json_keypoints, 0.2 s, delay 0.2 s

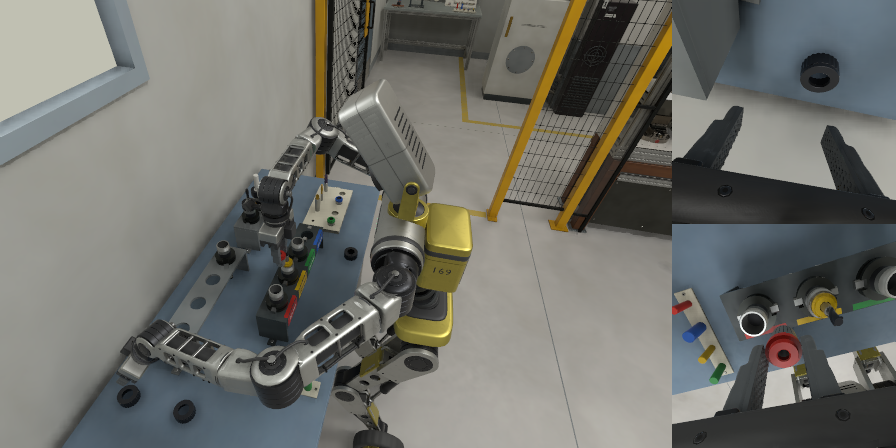R 354 101 265, 0 0 -100, -7 -100 0, 32. L 635 407 114, 58 -3 -82, 4 100 0, 74. Base. Camera 84 749 980, 14 -74 -66, -98 -21 3
{"right": {"points": [354.3, 101.2, 384.7, 355.7, 126.9, 264.7, 352.1, 74.9, 264.8]}, "left": {"points": [565.6, 410.5, 212.2, 636.6, 454.6, 114.0, 632.7, 360.3, 114.3]}, "base": [0.0, 0.0, 0.000]}

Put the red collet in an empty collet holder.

{"right": {"points": [358.3, 143.5, 336.9, 359.0, 164.5, 217.0, 358.1, 123.3, 216.9]}, "left": {"points": [584.7, 430.0, 153.7, 648.5, 490.2, 59.1, 665.9, 397.5, 58.9]}, "base": [-0.1, -0.1, 0.000]}
